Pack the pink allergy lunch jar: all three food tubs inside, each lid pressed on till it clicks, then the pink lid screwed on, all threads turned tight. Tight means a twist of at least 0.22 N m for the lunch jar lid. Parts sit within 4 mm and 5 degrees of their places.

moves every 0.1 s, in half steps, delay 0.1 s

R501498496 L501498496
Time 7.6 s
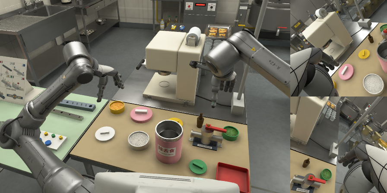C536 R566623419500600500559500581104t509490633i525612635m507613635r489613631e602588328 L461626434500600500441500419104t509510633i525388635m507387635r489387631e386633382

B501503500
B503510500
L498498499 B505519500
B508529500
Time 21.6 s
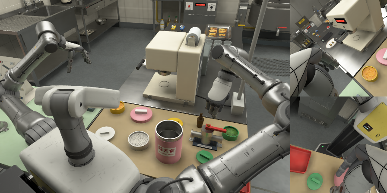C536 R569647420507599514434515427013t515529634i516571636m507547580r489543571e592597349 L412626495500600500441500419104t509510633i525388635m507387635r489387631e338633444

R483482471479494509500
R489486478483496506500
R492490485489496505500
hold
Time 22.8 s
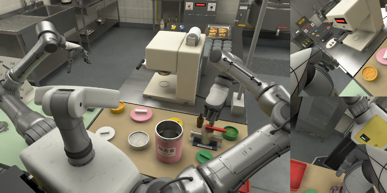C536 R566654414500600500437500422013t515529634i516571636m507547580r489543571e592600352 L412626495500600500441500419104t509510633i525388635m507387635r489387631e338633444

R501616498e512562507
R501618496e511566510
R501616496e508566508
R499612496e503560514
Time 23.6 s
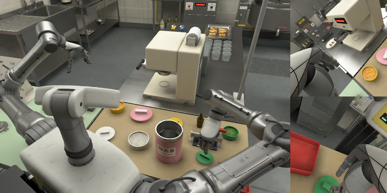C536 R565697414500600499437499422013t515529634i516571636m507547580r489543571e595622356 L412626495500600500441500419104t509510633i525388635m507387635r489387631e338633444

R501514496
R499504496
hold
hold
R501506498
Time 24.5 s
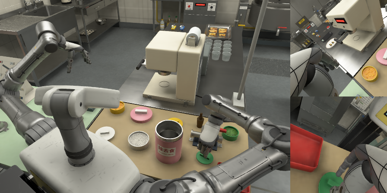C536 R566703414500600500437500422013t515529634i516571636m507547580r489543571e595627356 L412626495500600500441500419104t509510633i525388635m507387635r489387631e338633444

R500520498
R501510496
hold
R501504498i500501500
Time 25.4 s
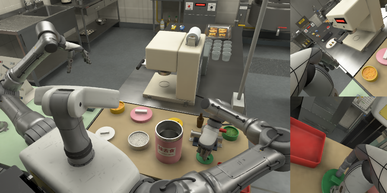C536 R565707414500600500438500422011t515531635i516570636m507547580r489543571e594629357 L412626495500600500441500419104t509510633i525388635m507387635r489387631e338633444

Rt501505500i501493500
Rt500500499i501493500
Rt500499499i501491499
Ri501489499
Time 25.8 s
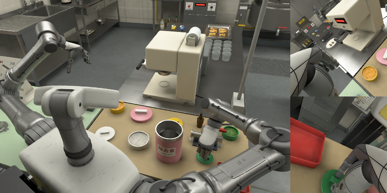C536 R565707414500600500438500422006t516535635i516568637m507547580r489543571e594629357 L412626495500600500441500419104t509510633i525388635m507387635r489387631e338633444

Ri501489499
hold
Rt501514496i503481493m500500499r500500499
Rt503527490i506471485m500500496r500500497
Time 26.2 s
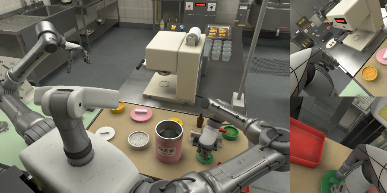C536 R565707414500600500438500422005t516533634i517562637m507547580r489543571e594629357 L412626495500600500441500419104t509510633i525388635m507387635r489387631e338633444

R501502498t504537483i507466479
R501492498t504537484m500500497r500500497
R501478498t505538483i508465480m500500497r500500497
R501450496t504536484i507464480m500500497r500500497
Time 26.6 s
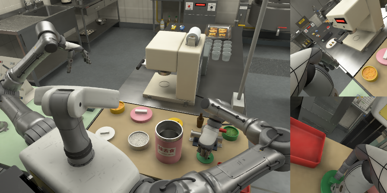C536 R565707415500600500438500422001t516535634i518559636m507547576r489543568e594629357 L412626495500600500441500419104t509510633i525388635m507387635r489387631e338633444

R499426496t504536484m500500497r500500497
R499402496t504535484m500500497r500501497e499446496
R502388500500502500500t504535484m500500497r500501497e497438495
R510388508500512500500t504535484m500500497r500501497e494440499
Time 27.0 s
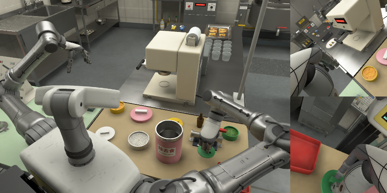C536 R565693414500600501438501422001t516536634i518559636m507547572r489544564e595621355 L412626495500600500441500419104t509510633i525388635m507387635r489387631e338633444

R525400519498522500500t504535484m500500497r500501498e492456502
R540428532498536500500t504535484m500501498e492474508
R551454544500546502500t504535484m500501498r500502499e491486514
R559478550500554502500t504535484e490496521
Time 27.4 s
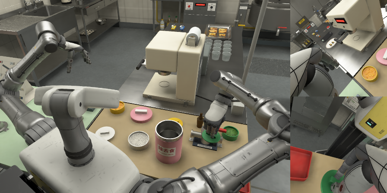C536 R570673418500600500427501431001t516536634i518559636m507548569r489545561e594611354 L412626495500600500441500419104t509510633i525388635m507387635r489387631e338633444

R562490553500558500500t504535484
R562496555501560498500t504535484
R562498555502560500500t504535484
R562500555502558500500t504535484
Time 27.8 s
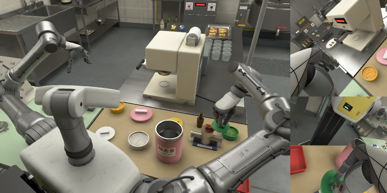C536 R582670430500600500406500465001t516536634i518559636m507548568r489547560e592611358 L412626495500600500441500419104t509510633i525388635m507387635r489387631e338633444

R564502553502558500500t504535484e481508535
R562512553501558498500t504535484
R559522550501556498500t504535484
R551546542501548498500t504535484
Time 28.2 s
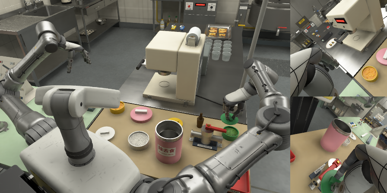C536 R595671441499600500400499506001t516536634i518559636m507548568r489547560e589613364 L412626495500600500441500419104t509510633i525388635m507387635r489387631e338633444

R540566532503536497500t504535484
R525580519503522497500t504535484
R510578508t504535484
R502562500t504535484e492534518
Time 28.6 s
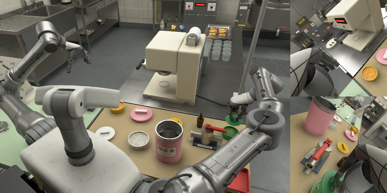C536 R603683449500600500405500532001t516536634i518559636m507548568r489547560e587622370 L412626495500600500441500419104t509510633i525388635m507387635r489387631e338633443

R499540496t504535484
R499518496t504535484
Rt504535484
Rt504535484
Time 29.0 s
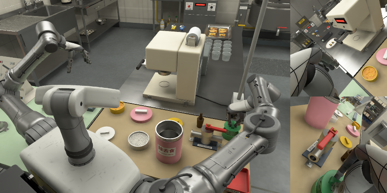C536 R603692449500600501405500532001t516536634i518559636m507548568r489547560e586626371 L412626495500600500441500419104t509510633i525388635m507387635r489387631e338633443

Rt504535484
Rt504535484
Rt504535484
R497498495t504535484
Rt504536484
Rt504536484
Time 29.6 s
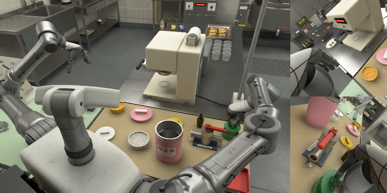C536 R603692449501600501405500532001t516536634i518559636m507548568r489547560e586626370 L412626495500600500441500419104t509510633i525388635m507387635r489387631e338633443

Rt504535484
Rt504535484
Rt504535484
R499504496499502502500t504535484
R499514496497502507500t504535484
R499522496497500507500t504535484
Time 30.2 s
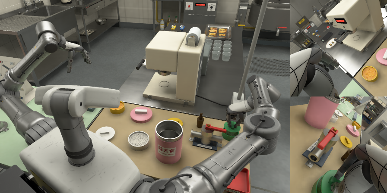C536 R603693449499600500406499533001t516536634i518560636m507548568r489547560e586627371 L412626495500600500441500419104t509510633i525388635m507387635r489387631e338633443

R499522496t504535484
R497518495t504535484
R497516495t504535484
R499512494t504535484
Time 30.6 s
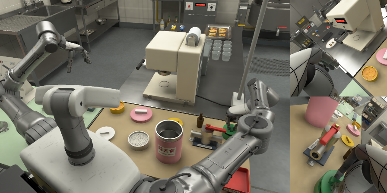C536 R603698449497600499406497533001t516536634i518560636m507548568r489547560e584631374 L412626495500600500441500419104t509510633i525388635m507387635r489387631e338633443

R499510494t504535484
R499510494t504535484
R499510494t504535484
R499510494t504535484i507464480
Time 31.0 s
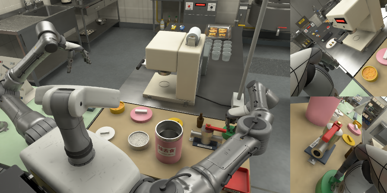C536 R603700449497600499406497533001t516536634i518559636m507548568r489547560e583632375 L412626495500600500441500419104t509510633i525388635m507387635r489387631e338633443

R499514496t504535484
R499516496t504536484
R499518496t504536483
R499520496t505536483
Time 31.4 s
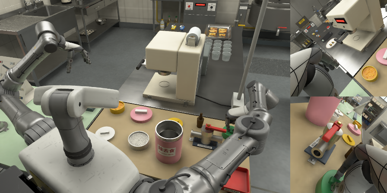C536 R603700449497600499406497533001t516536634i518559636m507548568r489547560e582633376 L412626495500600500441500419104t509510633i525388635m507387635r489387631e338633443

Rt504535484i507463479
Rt504535484
Rt504536484
Rt504536484
R499512494t504536484
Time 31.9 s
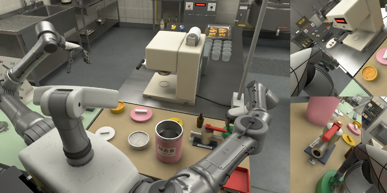C536 R603700449497600499406497533001t516536634i518559636m507548568r489547560e582633376 L412626495500600500441500419104t509510633i525388635m507387635r489387631e338633444

R499500496t504536484
R499474496t504536484
R499438496t504535484e509462494
R499398494t504535484i507463479e507438494
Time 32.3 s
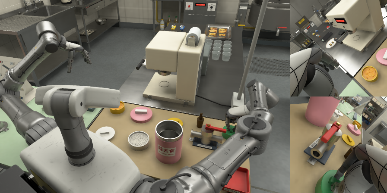C536 R603698449497600499406497533001t516536634i518559636m507548568r489547560e583632375 L413626496500600500441500419104t509510633i525388635m507387635r489387631e338633444

R496376493t504535484
R494366493t504535484
R494364493t504535484
R482376492500496500500t504535484e490438500 L501498498
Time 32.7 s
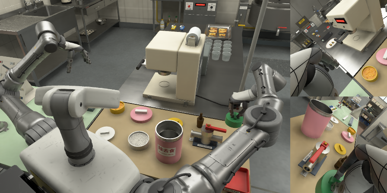C536 R603673449497600499406498533001t516536634i518559636m507548568r489547560e585619371 L412626495500600500441500419104t509510633i525388635m507387635r489387631e338633443

R461396484500492500500t504535484e502440481
R433424475500488500500t504535484e518450455
R403452461500484500500t504535484e531462437
R383476455500480500500t504535484e527472440
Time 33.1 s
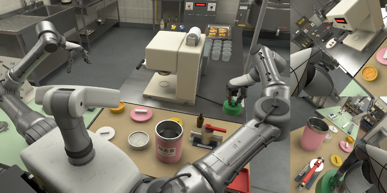C536 R593654446498600499404499527001t516536634i518559636m507548568r489547560e587606365 L412626495500600500441500419104t509510633i525388635m507387635r489387631e338633444

R374488453500476502500t504535484e518476453
R371492456500476502500t504535484e509478467
R368494455500476502500t504535484e505480476
R368494455500476502500t504535484e499480486
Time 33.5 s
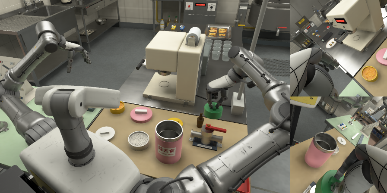C536 R568651437500600499401500511001t516536634i518559636m507548568r489547560e592599353 L412626495500600500441500419104t509510633i525388635m507387635r489387631e338633443

R370494452500476502500t504535484e495482495
R370494454500478502500t504535484e491482504
R373494456500478502500t504535484e487484515
R379496458500478502500t504535484e485486522
